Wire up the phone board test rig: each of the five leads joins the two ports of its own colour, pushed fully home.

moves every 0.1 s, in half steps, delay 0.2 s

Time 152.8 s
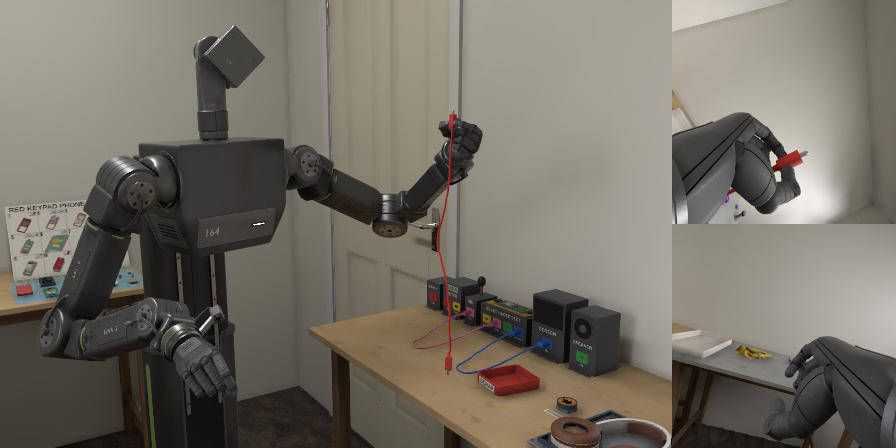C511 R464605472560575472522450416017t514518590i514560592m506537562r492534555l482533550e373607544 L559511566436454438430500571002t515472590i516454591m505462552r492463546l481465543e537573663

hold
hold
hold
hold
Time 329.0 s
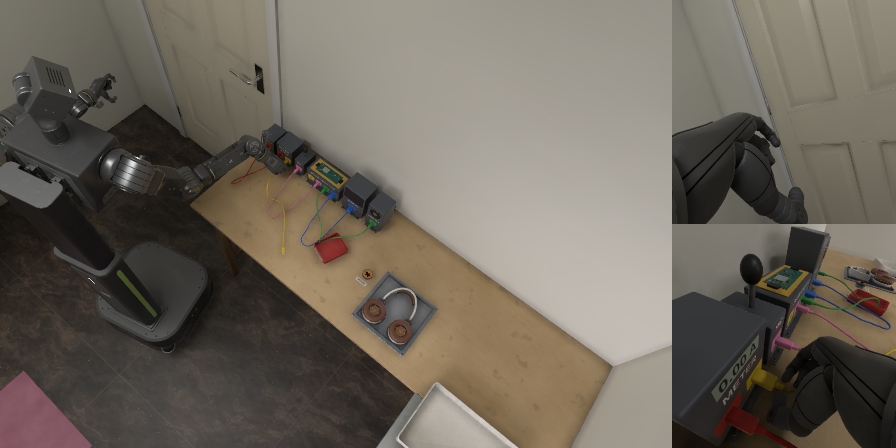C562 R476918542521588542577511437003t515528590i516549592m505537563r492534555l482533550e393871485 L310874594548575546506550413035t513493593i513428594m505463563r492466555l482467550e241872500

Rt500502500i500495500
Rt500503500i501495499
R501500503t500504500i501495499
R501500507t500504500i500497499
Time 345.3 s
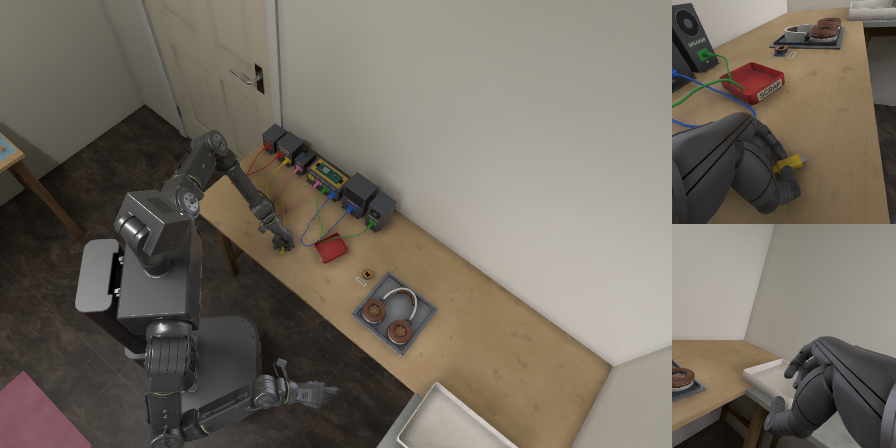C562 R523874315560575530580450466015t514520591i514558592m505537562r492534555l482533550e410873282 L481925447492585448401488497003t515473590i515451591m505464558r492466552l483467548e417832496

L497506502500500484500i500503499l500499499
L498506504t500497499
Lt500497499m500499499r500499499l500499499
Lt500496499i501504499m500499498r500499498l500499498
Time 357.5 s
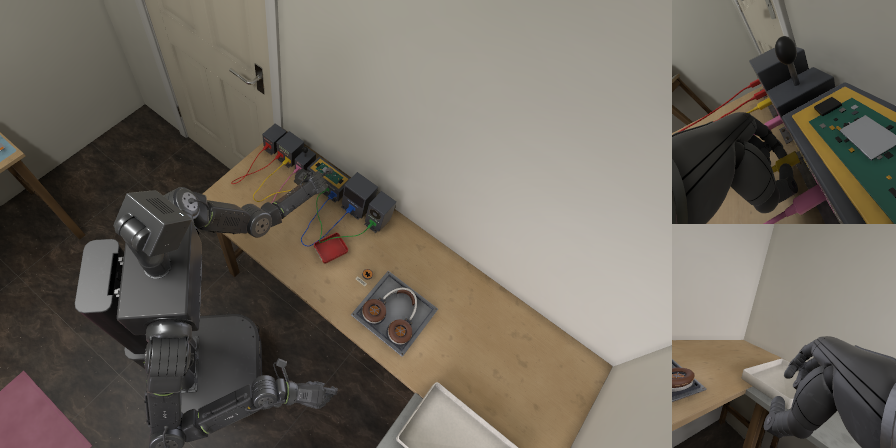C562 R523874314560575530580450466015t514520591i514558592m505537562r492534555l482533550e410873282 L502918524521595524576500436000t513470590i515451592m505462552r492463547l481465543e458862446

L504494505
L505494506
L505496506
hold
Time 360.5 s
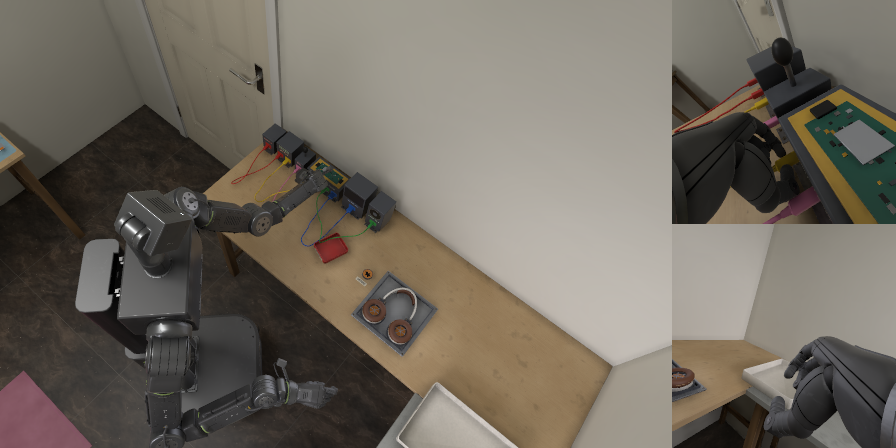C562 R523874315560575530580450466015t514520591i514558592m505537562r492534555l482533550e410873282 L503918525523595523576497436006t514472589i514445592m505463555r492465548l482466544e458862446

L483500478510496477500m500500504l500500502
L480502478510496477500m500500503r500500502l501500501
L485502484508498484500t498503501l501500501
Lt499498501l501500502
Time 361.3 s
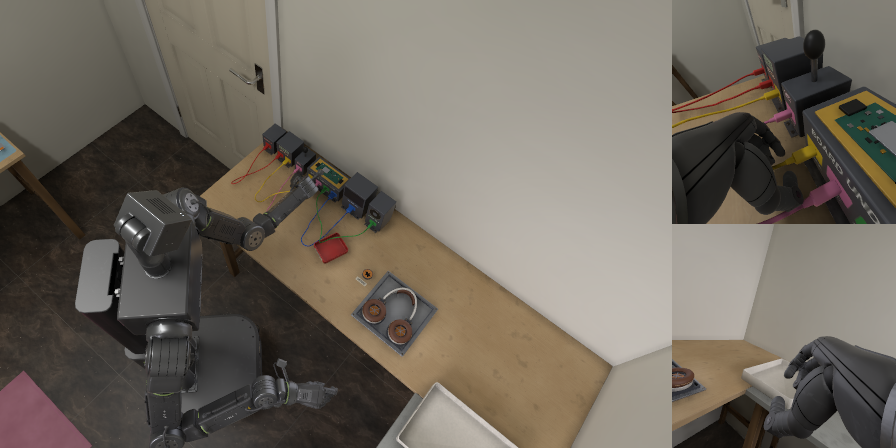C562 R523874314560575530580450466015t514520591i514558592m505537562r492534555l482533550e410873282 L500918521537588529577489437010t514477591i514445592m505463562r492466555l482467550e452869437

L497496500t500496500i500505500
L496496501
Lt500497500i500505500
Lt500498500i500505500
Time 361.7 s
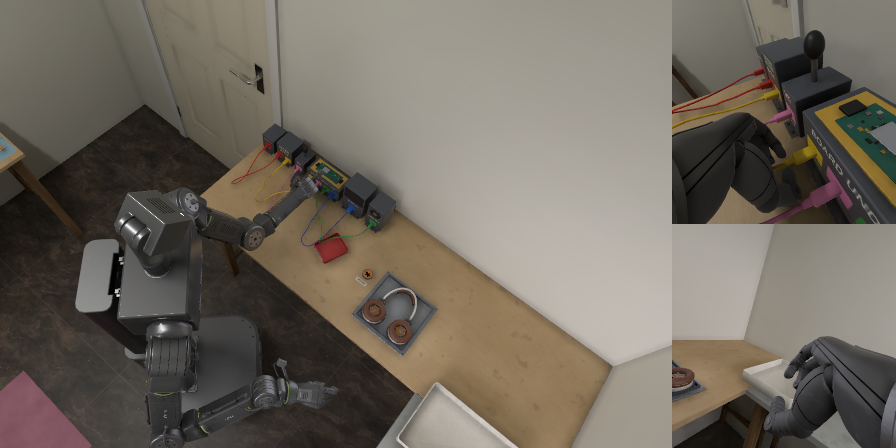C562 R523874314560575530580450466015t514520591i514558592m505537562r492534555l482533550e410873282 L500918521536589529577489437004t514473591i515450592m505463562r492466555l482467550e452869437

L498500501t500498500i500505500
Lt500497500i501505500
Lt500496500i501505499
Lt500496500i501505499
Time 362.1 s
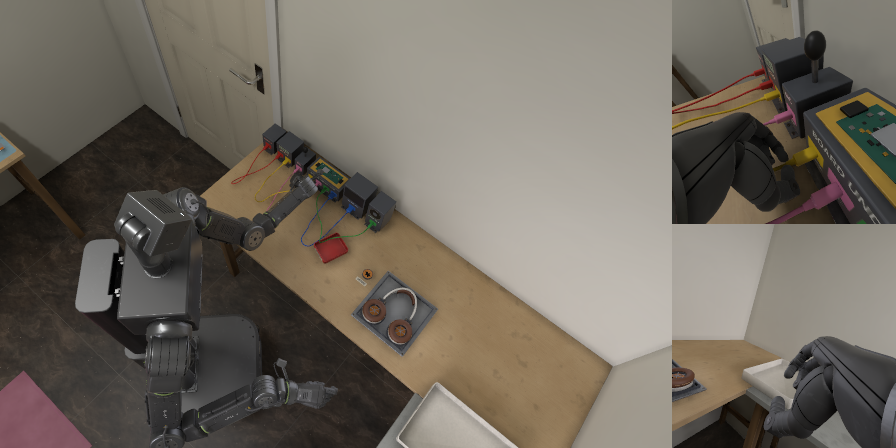C562 R523874314560575530580450466015t514520591i514558592m505537562r492534555l482533550e410873282 L500918521536589529577489437000t514471591i516455592m505463562r492466555l482467550e452869437

L501498502t500495499i500500499
L507498505t501497498i501504498
L509498508t501495497i501506496m500500499r500500499l500500499
L511498511m500500498r500500498
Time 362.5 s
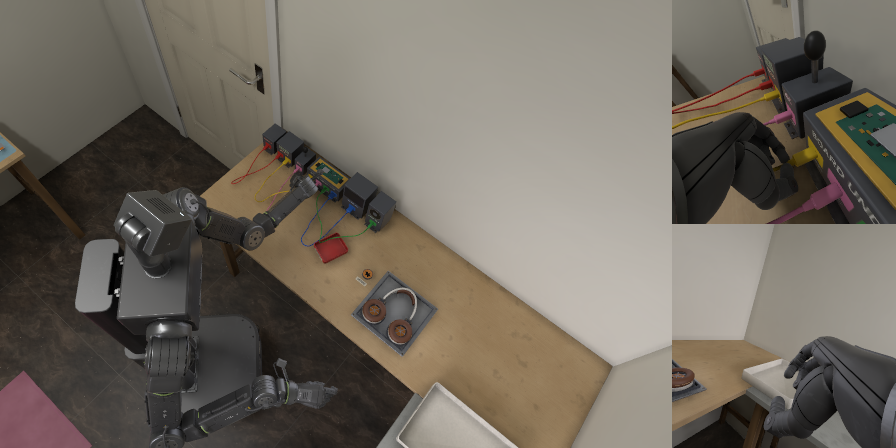C562 R523874314560575530580450466015t514520591i514558592m505537562r492534555l482533550e410873282 L500918521536589529577489437000t514468591i516455592m505463562r492466555l482467550e452869437

L513500510l500500498
L516500513t502494497i501507496m500500498r500500498
Lt503494497i502508496m500500498r500500498l500500498
Lt503493497i502509496m500500498
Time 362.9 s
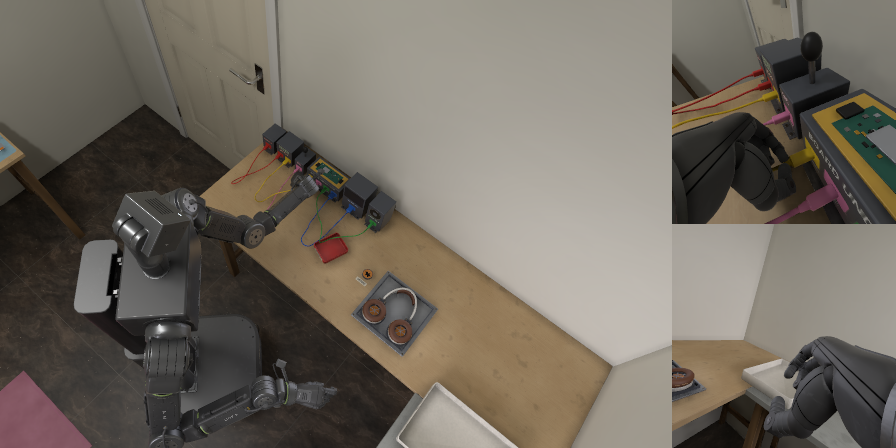C562 R523874314560574530580450466015t514520591i514558592m505537562r492534555l482533550e411873282 L501918522536589529577489437000t512468590i516455592m505463560r492466553l482467548e453868439

Lm500500498r500500498l500499499
Lt502492496i500510495m500500498l500499499
Lt503491496i502511495r500499499
hold
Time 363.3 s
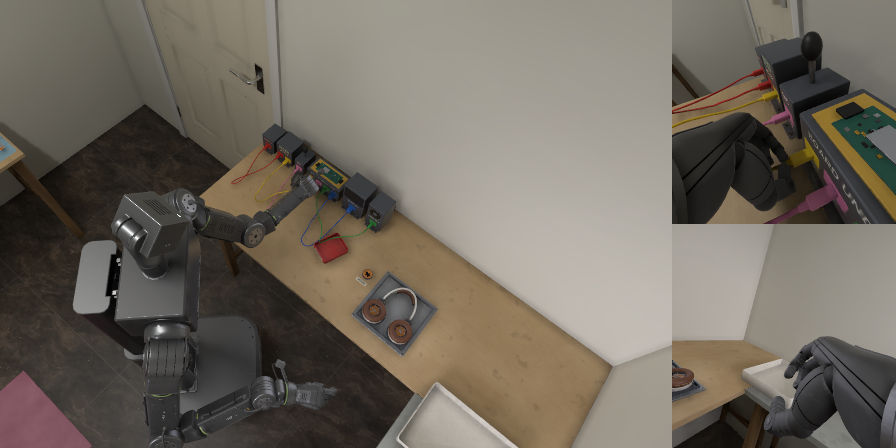C562 R523874314560574530579450465015t514520591i514558592m505537562r492534555l482533550e411873282 L501918522536589529577489437000t512468590i516455592m505463557r492466550l482466546e453868439

L508498507t503495497i501506496m500500501r500500501
L501498502t503502499i500498499m500500502l500500501
L498500497t502507501i499492500r499499503
L493500495t502508501i499491500m500500502r500499503l501502503
L491500495i499492501m500500502r500500502
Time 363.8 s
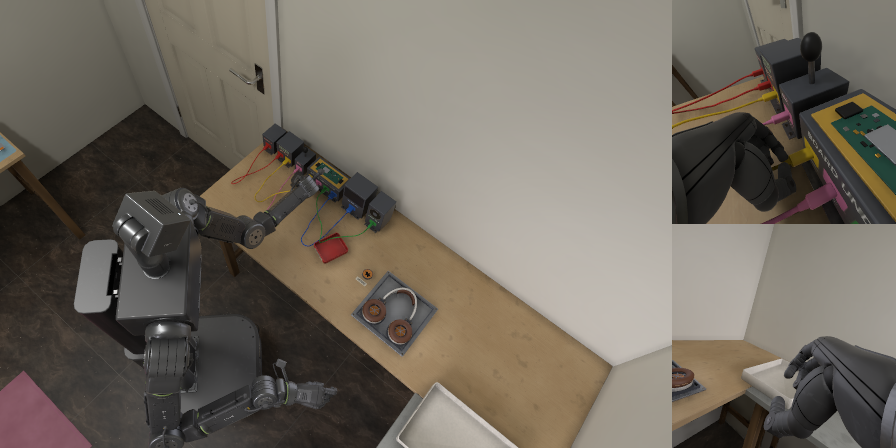C562 R524874314559575530580450465015t514520591i514558592m505537562r492534555l482533550e411873282 L501918522537588529577489437003t514472590i515450591m505463559r491465553l482466547e453869438

L491498495t500502500i499497500
Lm500500503r500501501l500500501
L496494495i500501500
L493480491
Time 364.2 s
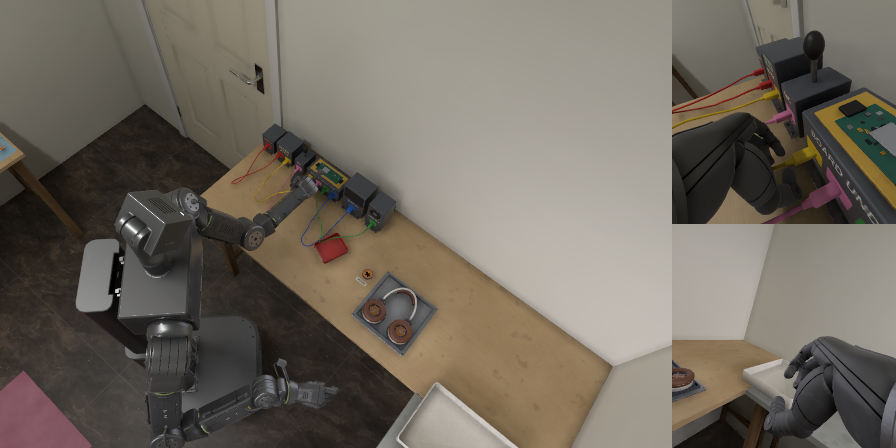C562 R523874314560575530580450466015t514520591i514558592m505537562r492534555l482533550e410872282 L500918521537588529577489437009t514475590i514445592m506463561r492465554l482468549e452869437

L485458484r500501501
L474432477504506499500e477520465
L463412473509514498500e445534472
L457406468515528493500e409548478
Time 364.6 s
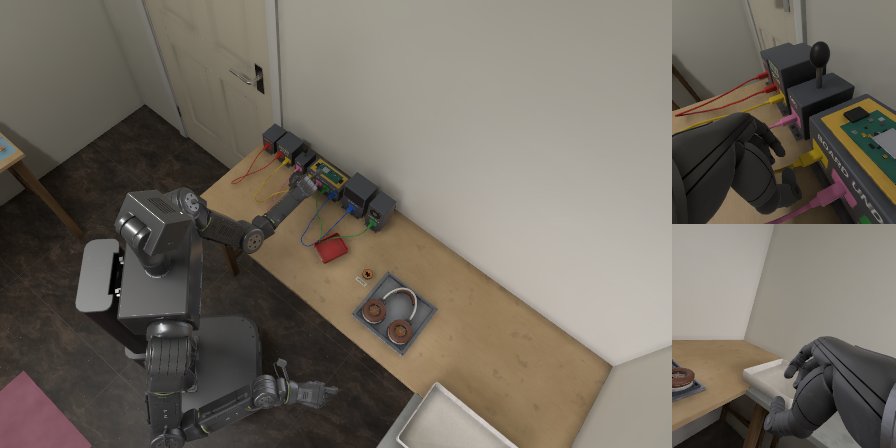C562 R523874314559575530580450466015t514520591i514558592m505537562r492534555l482533550e410873282 L497910518537588529575490435008t514475590i515446592m506463562r492467556l482468550e450871432

L456408466521542488500e385550486
L454416467524550486500e373546491
L454424470526550485500e375534494
L455432472522544485500
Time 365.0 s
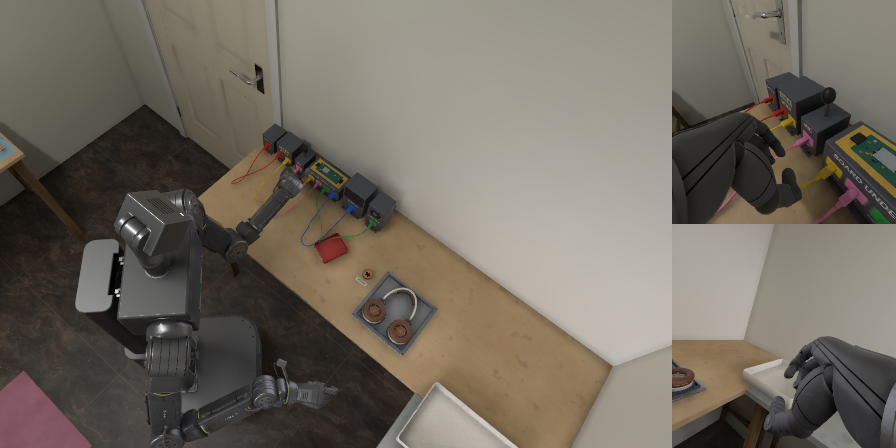C562 R523874314560575530580450466015t514520591i514558592m505537562r492534555l482533550e410873282 L490895513548582530560494420008t514475590i515446592m506463562r492467556l482468550e432879429

L456440473517536486500
L469458484510524490500
L484480492
hold
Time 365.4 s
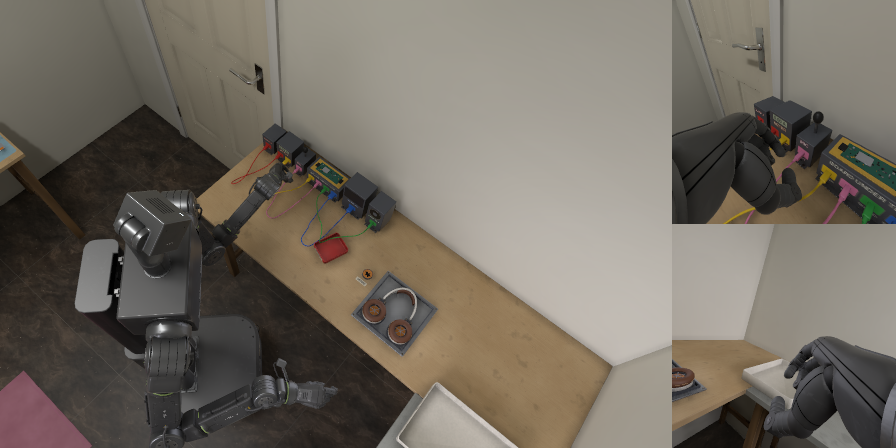C562 R523874314560575530580450466015t514520591i514558592m505537562r492534555l482533550e411873282 L483884508561575526539500408008t514475590i515446592m506463562r492467556l482468550e416883428

hold
hold
hold
hold
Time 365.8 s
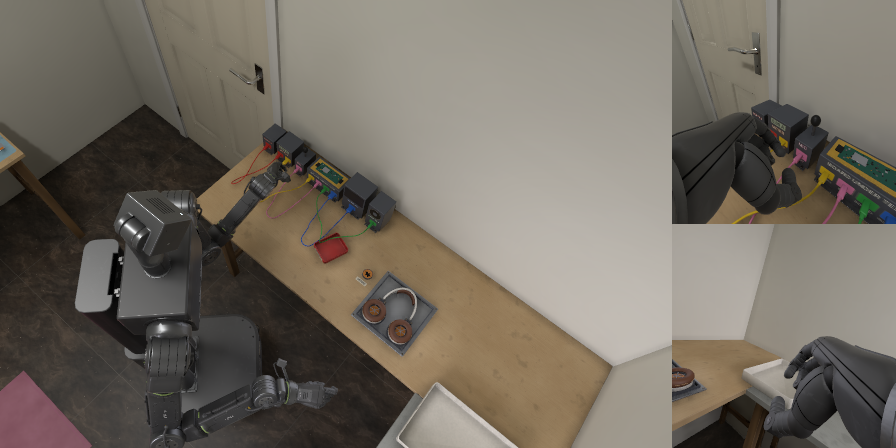C562 R523874314560575530580450466015t514520591i514558592m505537562r492534555l482533550e411873282 L483884508562574525538500408008t514475590i515446592m506463562r492467556l482468550e414883428

L496500501
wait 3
Rt500497500i500503500 L497494500t500503500i500497500
Rt499492500i499509500 L494486499t499509500i499491500
Rt499487503i499513503 L489476499t499514501i499487500
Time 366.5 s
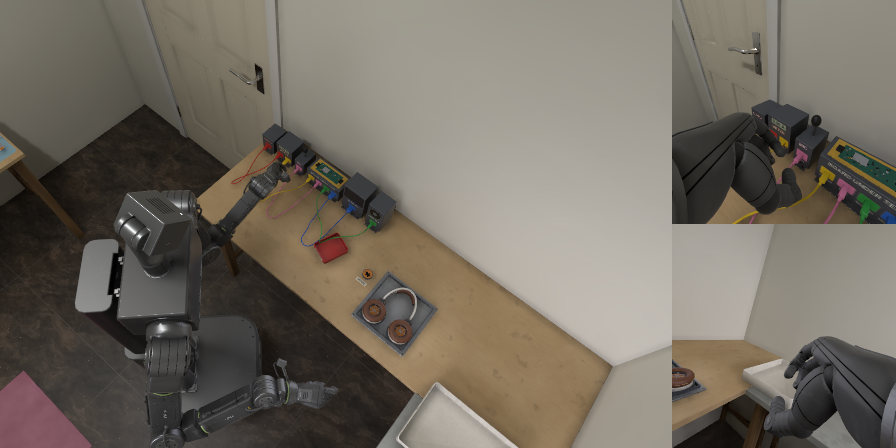C562 R523874314560575530580450466015t514520591i514558592m505537562r492534555l482533550e411873282 L483884508562574525538500408009t514475590i515446592m506463562r492467556l482468550e414883428

Rt499486507i499514507 L484468500t498516505i498484505
L482464499t499513507i499487507
L482462499
L483464498
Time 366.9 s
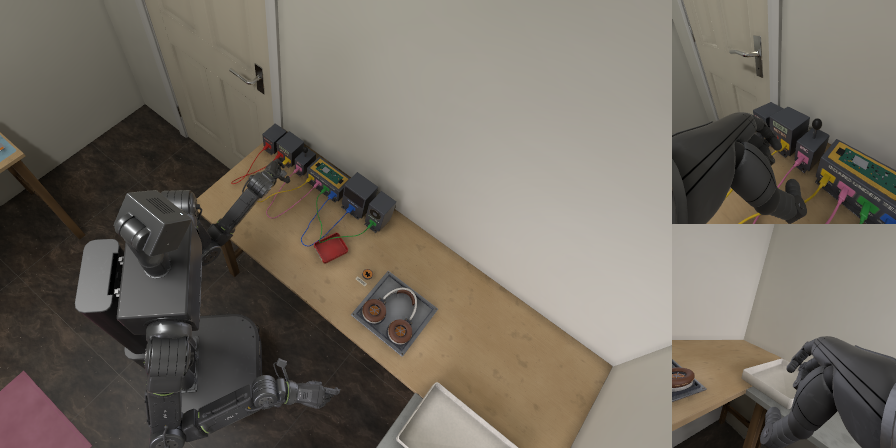C562 R523874314560575530580450466037t513506596i513574597m505537562r492534555l482533550e411873282 L481879508562574525538500408033t513491594i513429595m506463562r492467556l482468550e414883429

L486468498
L487472500e497498512
L489478499e496498511
Le498500507
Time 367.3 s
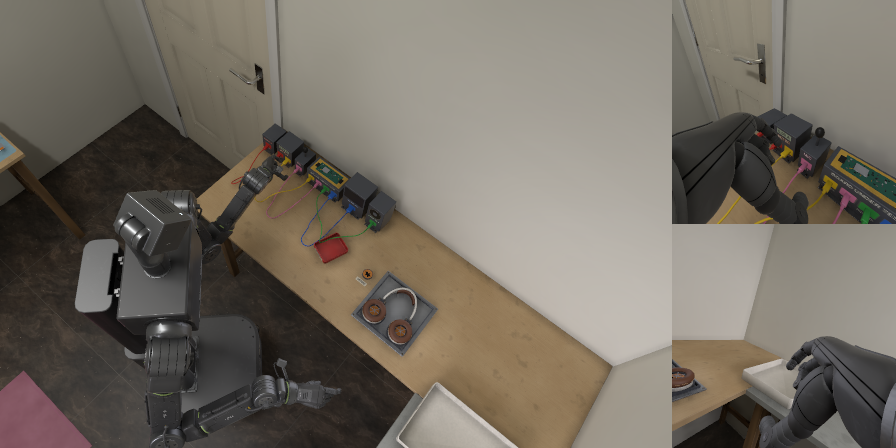C562 R523874314560575530580450466041t513503598i513576599m505537562r492534555l482533550e411873282 L479873508562574525538500408041t513497598i513424599m506463562r492467556l482468550e415882430

hold
hold
hold
hold
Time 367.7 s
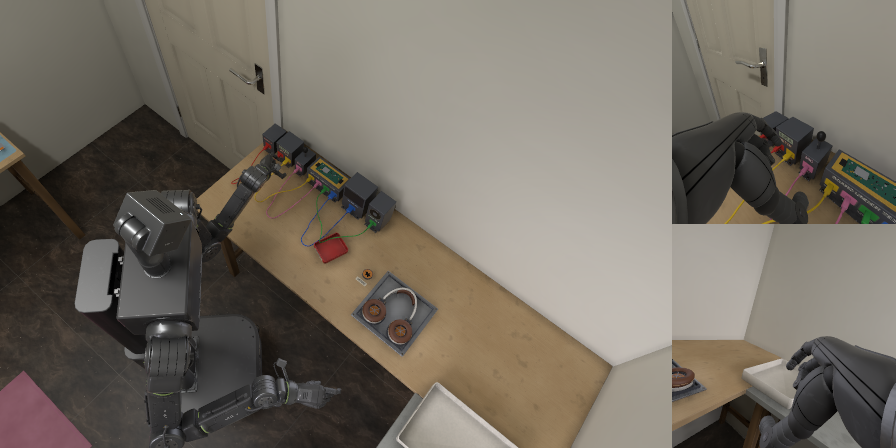C562 R523874314560575530580450466041t513503598i513576599m505537562r492534555l482533550e411873282 L478871508562574525538500408040t513497598i513424599m506463562r492467556l482468550e415882431

hold
hold
hold
hold
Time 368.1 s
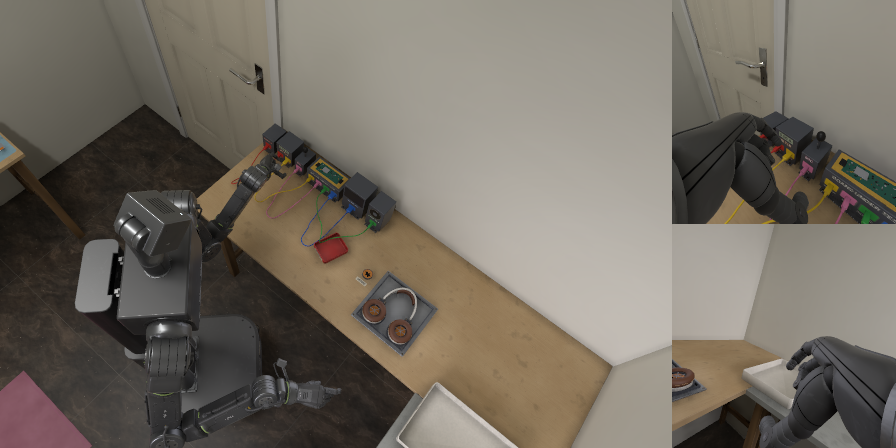C562 R523874314560575530580450466041t513503598i513576599m505537562r492534555l482533550e411873282 L478871508562574525538500408040t513497598i513424599m506463562r492467556l482468550e415882431

hold
hold
hold
hold
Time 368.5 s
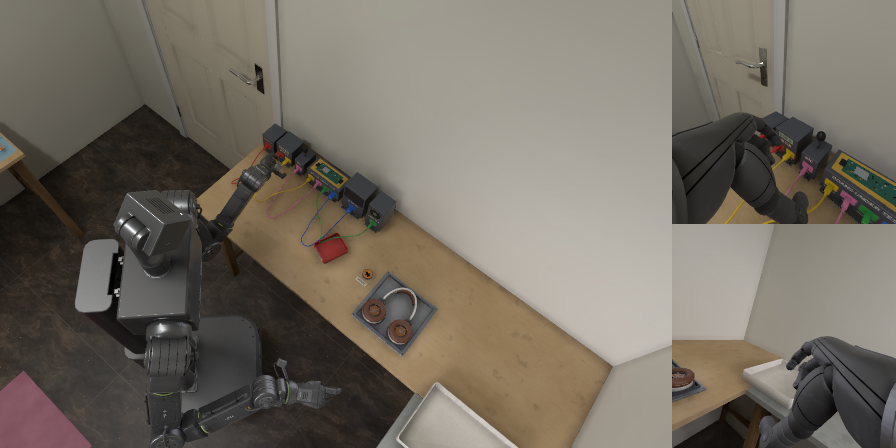C562 R523874314560575530580450466041t513503598i513576599m505537562r492534555l482533550e411873282 L478871508562574525538500408040t513497598i513424599m506463562r492467556l482468550e415882431

done
